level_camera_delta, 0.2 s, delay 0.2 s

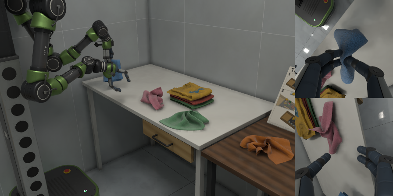R -167 573 1592, 55 82 17, -75 57 -33, 59, tips 0 -39 146, 12 37 147, -12 37 147. L -265 502 1840, 5 100 -2, 27 0 96, 2, tips 0 9 142, 12 -10 144, -12 -9 144. Base. Camera 1479, -2 38 92, 100 5 0

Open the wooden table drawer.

R500500501500500500501t500500500i500500500m500500500 L500500501500500500498t500485492i500514494m500511495 B499496500
